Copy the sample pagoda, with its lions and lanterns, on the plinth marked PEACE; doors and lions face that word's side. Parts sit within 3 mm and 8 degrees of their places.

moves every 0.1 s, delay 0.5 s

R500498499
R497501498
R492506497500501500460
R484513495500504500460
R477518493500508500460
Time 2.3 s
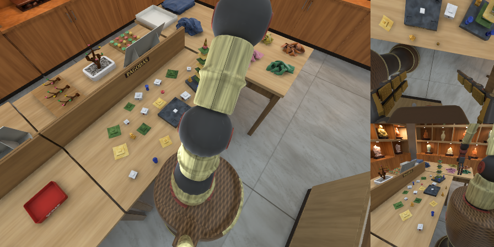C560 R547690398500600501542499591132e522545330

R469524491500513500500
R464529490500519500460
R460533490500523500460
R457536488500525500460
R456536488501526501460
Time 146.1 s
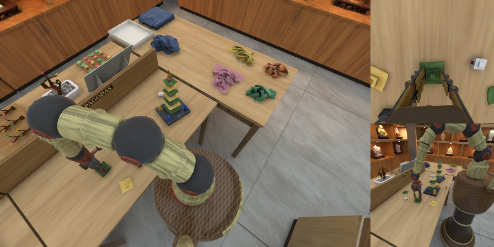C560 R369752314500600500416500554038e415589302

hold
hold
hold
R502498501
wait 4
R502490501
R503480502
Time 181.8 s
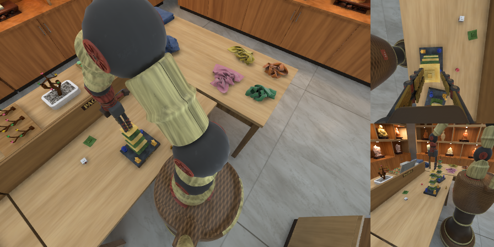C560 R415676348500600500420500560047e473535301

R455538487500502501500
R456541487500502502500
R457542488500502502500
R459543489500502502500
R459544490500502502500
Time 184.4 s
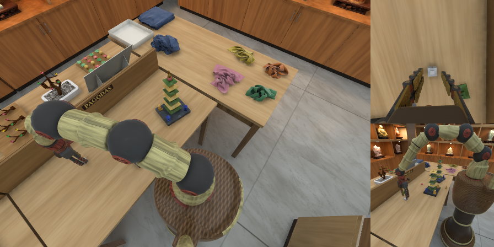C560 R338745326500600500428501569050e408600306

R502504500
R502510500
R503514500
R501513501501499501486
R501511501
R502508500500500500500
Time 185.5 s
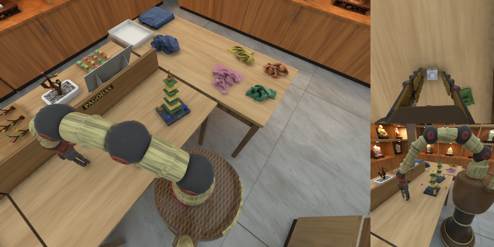C560 R338753326500600500427500569050e406605307

R502498501500500500500
hold
hold
R501499500
hold
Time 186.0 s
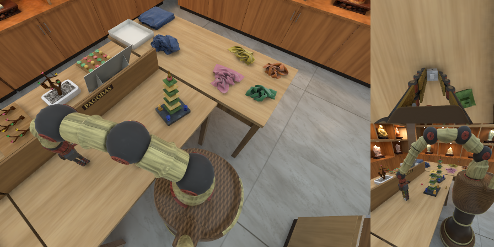C560 R338753326500600500427500569030e406605307

hold
R501491500
R503481500
R509468500
R517460500
R528453500
R537450500499499499500
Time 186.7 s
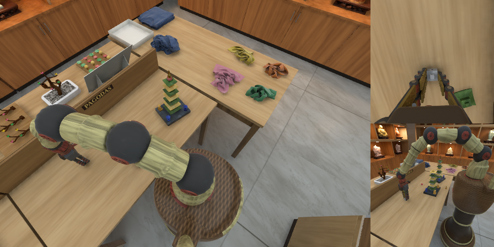C560 R338753326500600500428500569029e406605307

R544452500499498499500
R547455500500498499500
R550458500500498499500
R550459500500498499500
R552460500499498498500
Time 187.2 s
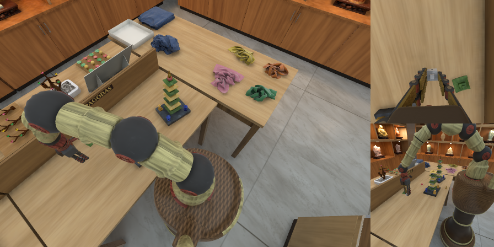C560 R349733326499600500427499568029e416584306

R552460501499498498500
R551460504500498499500
R551460506500498499500
R551460509500498499500
R550460513500498498500
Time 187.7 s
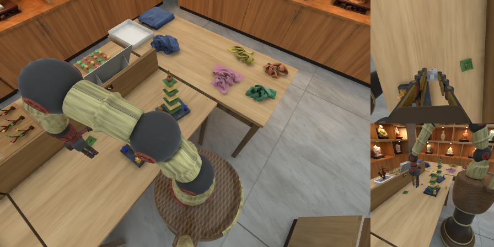C560 R373711326499600500425499566029e435559304

R548461519500498498500
R545462524499498499500
R540464530499498499500
R534468533
R528476531
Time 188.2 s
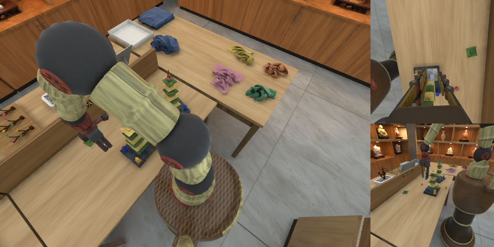C560 R399691330499600500422499563029e460541300

R523485526
R516496518501499499500
R510504510
R505508505
R502507502
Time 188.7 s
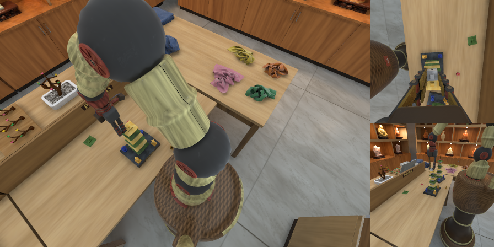C560 R417675344499600499421500561029e478533298

R501503500
hold
hold
hold
hold
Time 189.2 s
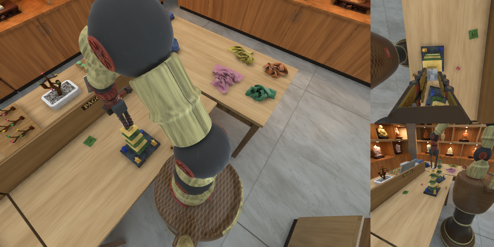C560 R422677350500600500420500560029e478534301

R500499500
R500499499
hold
hold
hold
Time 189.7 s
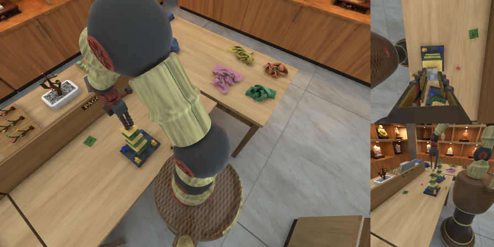C560 R422677350500600500420500560029e478534301

hold
R501499500
hold
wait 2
R501501500
R501503500
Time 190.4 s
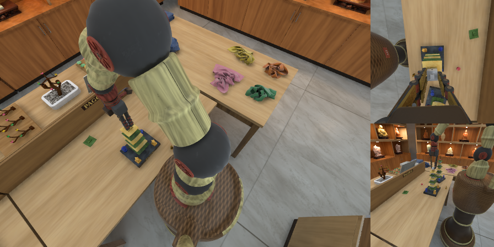C560 R422677350500600500420500560029e478534301

R501505500
R501505500
R502504500
R501503499
R501501499
hold
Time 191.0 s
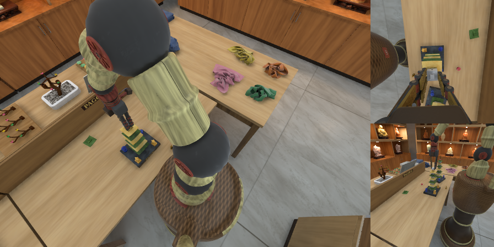C560 R422678350500600500420500560029e477535302

hold
R501500499500500500515
hold
hold
hold
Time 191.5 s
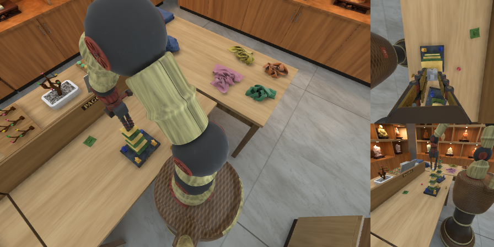C560 R422680350500600500420500560029e476535302

hold
hold
hold
hold
hold
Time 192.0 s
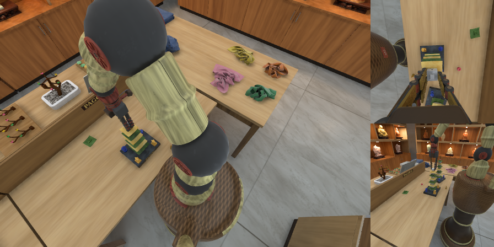C560 R422681350500600500420500560032e476535302

hold
R501491500
R500482500
R497474500
R492471501500500500504
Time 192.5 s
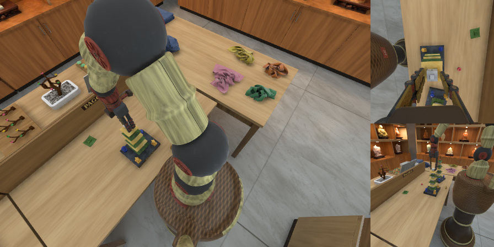C560 R422681350500600500420500560044e476535302

R478474503
R466481505
R457492506500499500500
R455503507500498500500
R454516506500497500500
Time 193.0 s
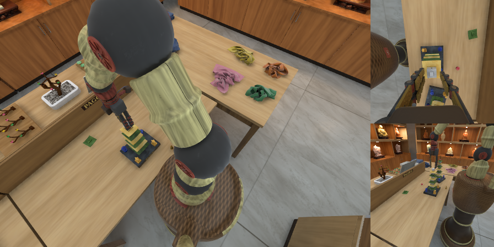C560 R420672350500600500420500560044e479533299

R453527506500497501500
R454536506500497501500
R455540506500497502500
R457543506500497502500
R458544506500496502500
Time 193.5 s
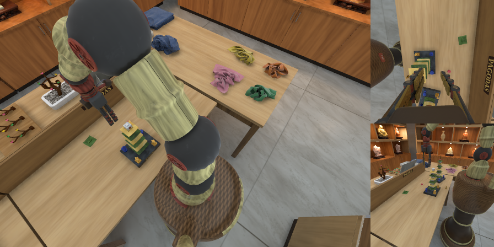C560 R399670353501600500419501558048e466537305

R460546505501496501500
R461547505501497501500
R461547505501497502500
R461547506500497502500
R462547506500497502500
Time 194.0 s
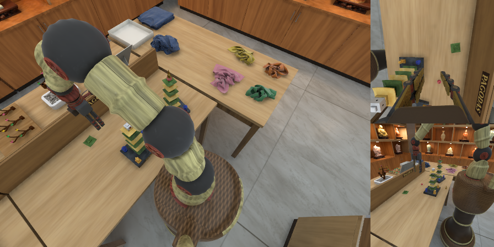C560 R375691356501600499415501553048e443554315

R462548506501497502500
R464546505501497502500
R467544504
R474537504501498502500
R481531504
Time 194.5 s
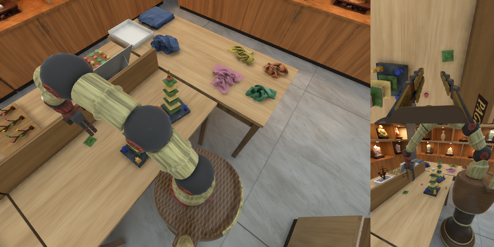C560 R354717358502600499412502548048e424578321

R489523503
R495517502
R499512501
R501508500500500501500
R501504500
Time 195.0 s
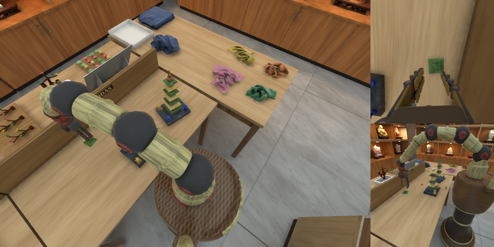C560 R338738360501600500411501545048e412603323

hold
hold
hold
hold
hold
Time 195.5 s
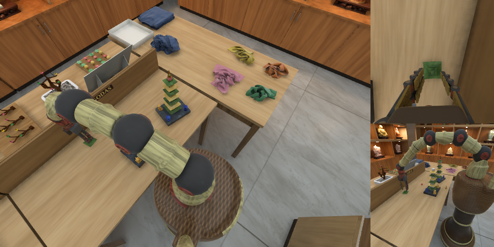C560 R336745360500600500411500545048e410609324

R502498501
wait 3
R502503500
R502508500
R502512500
R502512500500499500486
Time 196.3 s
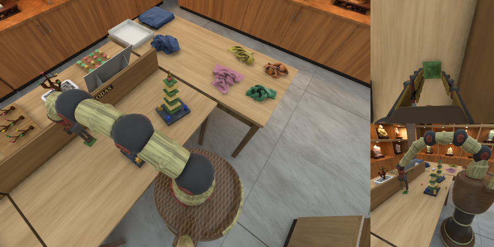C560 R336745361500600500411500545048e410609324

R502510500
R502506500
hold
hold
R501498500
R501499500500500500479
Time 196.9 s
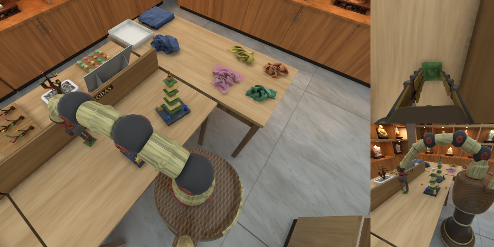C560 R336751361500600500410500544048e409614325

hold
hold
hold
hold
hold
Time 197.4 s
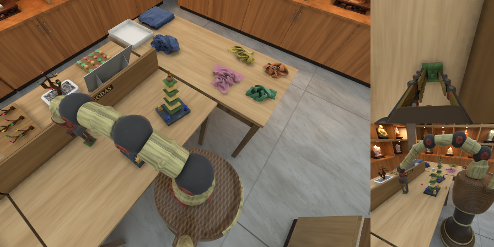C560 R336752361500600500410500544033e409615325

R502490500
R503481500
R508468499
R517460498500501500500
R525451497
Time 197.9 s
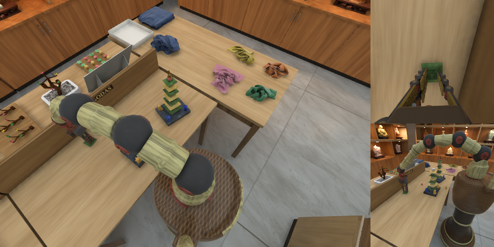C560 R336752361500600500410500544027e409615325

R532447496499502499500
R536446495499503499500
R538447495499503499500
R538447495499503499500
R538447495499503499500
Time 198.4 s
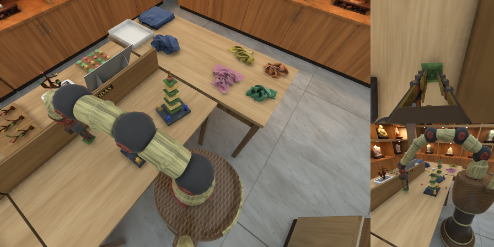C560 R343737360499600501411499545027e415598323

R538447495499503499500
R539448495500503498500
R539449495500503498500
R539449494499503499500
R541450494499504499500
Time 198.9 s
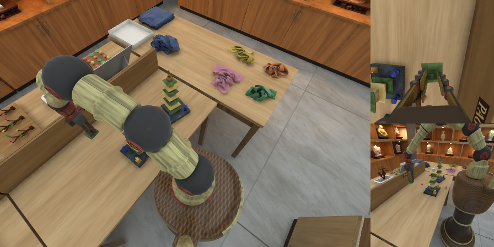C560 R361710357499600500413499549027e431570319

R542450494
R544452494500503499500
R546455494499503499500
R547462494499503499500
R546470494499503498500
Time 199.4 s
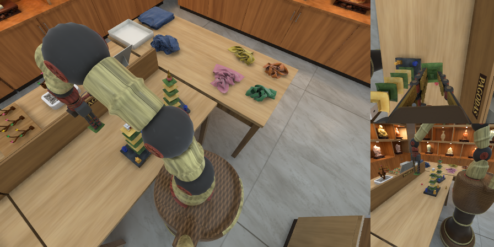C560 R380684355499600500416499554027e451548311

R546483494
R544495494500502499500
R540505494
R533510495
R522513497
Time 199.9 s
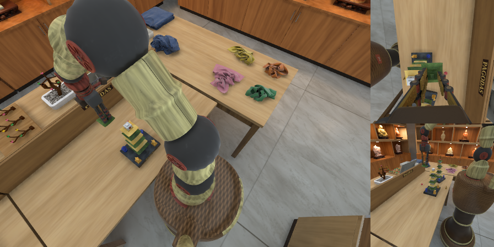C560 R403664352499600500419499559027e473534301

R512513498
R505511499
R502507499
R501502499
R502499499
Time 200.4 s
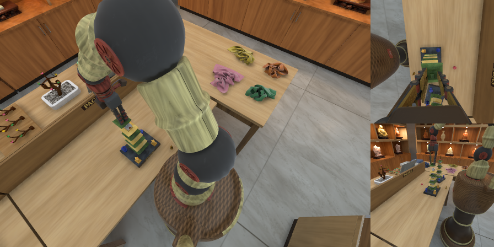C560 R421667350499600500420499560027e482532296

Re494498504
hold
hold
hold
hold
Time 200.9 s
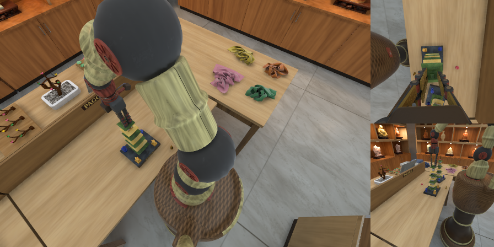C560 R422671349500600500420500560027e482532297

R501498499500500500500
hold
hold
hold
hold
hold
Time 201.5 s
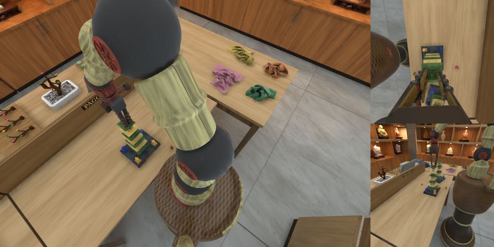C560 R422671349500600500420500560027e481532298

R501499500
hold
hold
hold
R501498499
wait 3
R501501500
R500503501
R500505501
R501505500
R502504499
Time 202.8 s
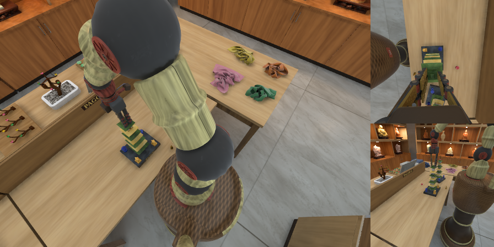C560 R422671349500600500420500560027e481532298

R502502499
hold
R501499500
R501499500
hold
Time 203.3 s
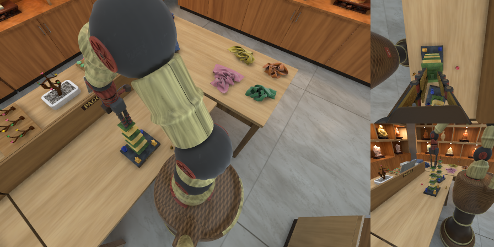C560 R422674350500600500420500560027e480533299

R501499499500500500515
hold
hold
hold
hold
hold
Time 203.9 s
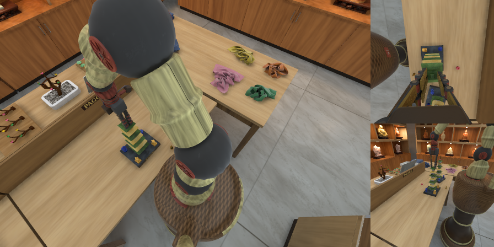C560 R422674350500600500420500560027e479533300

hold
hold
hold
hold
R501490501
R499482504
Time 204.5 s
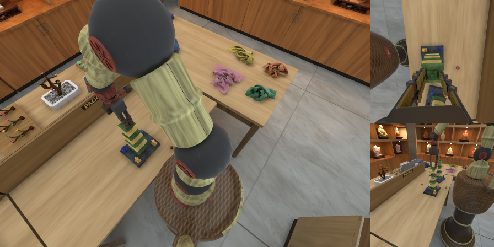C560 R422674350500600500420500560043e479533300

R493477513
R488479522500500500507
R481485533
R478495539
R478509539
R481522535
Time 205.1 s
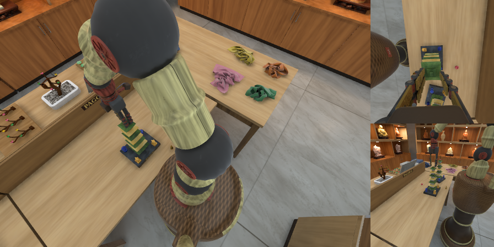C560 R421669352500600500420500560043e480532299

R483536531
R485546529501499501500
R486555526
R487558523501499501500
R488559520501499501500
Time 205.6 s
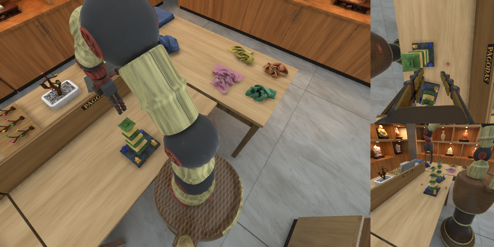C560 R410670370501600499420501560050e470538311

R490559518
R490560518502499501500
R490560517
R491558516501499501500
R491555515
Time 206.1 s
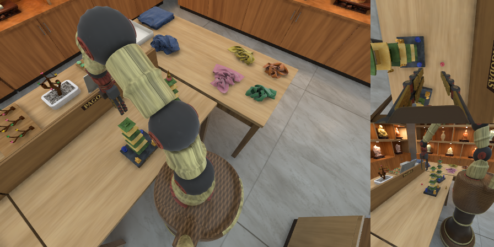C561 R402698384501600499419501559050e454556330

R493547512
R495538507
R497527504
R499520501
R500513500
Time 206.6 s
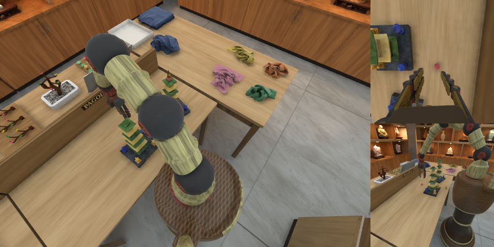C561 R396729394501600499418501558050e443580344

R501508499
R501503499
hold
R500498499
hold
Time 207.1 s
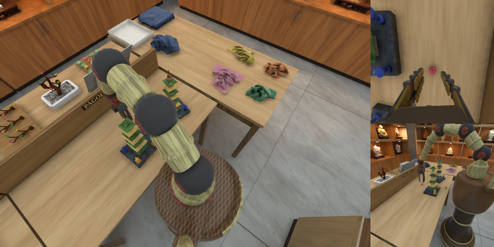C561 R395744396500600499418501558050e439592349

hold
hold
hold
R500497498
hold
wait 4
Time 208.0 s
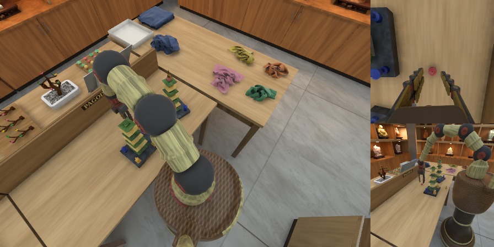C561 R395746396500600500418500558049e439593349

hold
R500502499500497500500
R501506500500494500500
R501509500500492500500
R501510500501492500500
R501512499501495500500
R501512498500498500486
R501509499
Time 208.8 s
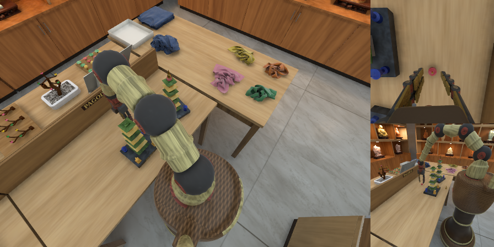C561 R394747396500600499417500555050e438594349

R501507499
hold
hold
hold
R501499498500500500476
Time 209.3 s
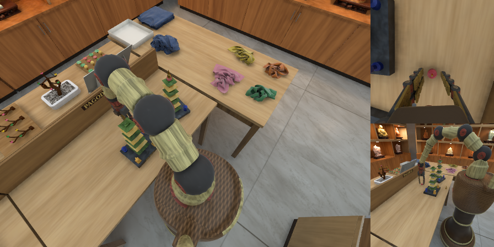C561 R395753397501600499412501547050e437600351

R500499499
hold
hold
Re496501502
hold
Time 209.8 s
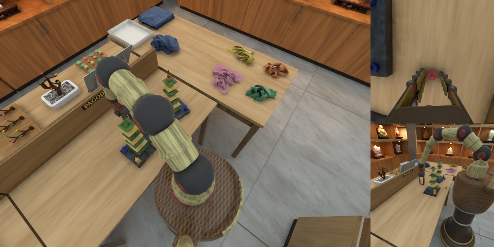C561 R395755397500600500412500547034e437600351

hold
R501490498
R502481497
R503468495
R506459490500501500500
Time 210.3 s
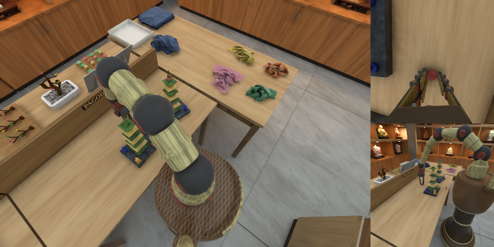C561 R395755397500600500412501547028e436600351

R508448485500503500500
R510442481500505500500
R511439479500506500500
R512440477499506499500
R512441477499507499500
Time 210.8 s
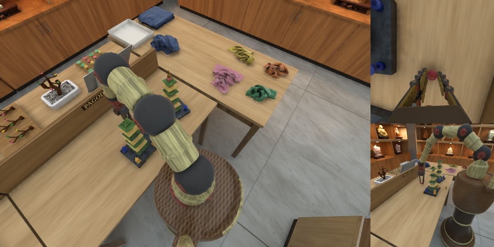C561 R396746395500600500412500548028e439590348

R512441477499507499500
R513441477499507499500
R513440477499507499500
R513440476499507499500
R514441475499506499500
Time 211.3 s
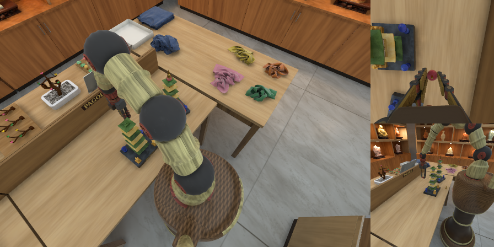C560 R401717386499600501417499556028e449564335

R515443474499506499500
R515444473499507499500
R515450472499506499500
R515457473499505499500
R515471473499504499500
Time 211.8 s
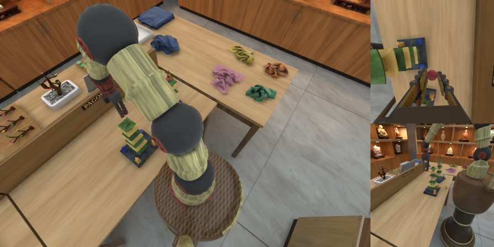C560 R408687374499600501425499566028e464544317

R515484474499503500500
R515499475499502500500
R514508477
R511514483
R506514491
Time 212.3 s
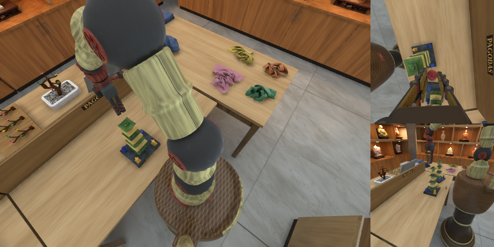C560 R415662361500600501432499573028e479532301

R502512497
R501509499
hold
R502500499
hold
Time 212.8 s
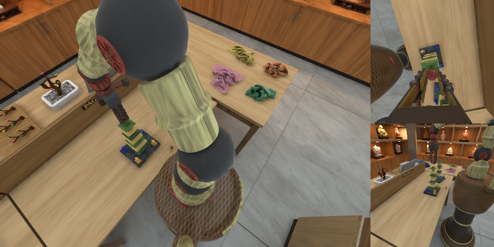C560 R421664350500600500434500575028e483531296

hold
R501498500
hold
R501499501
hold
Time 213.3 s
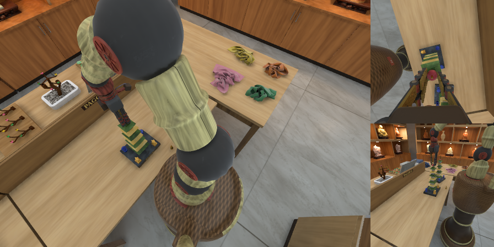C560 R421668349500600500434500575028e482531297

hold
hold
hold
hold
hold
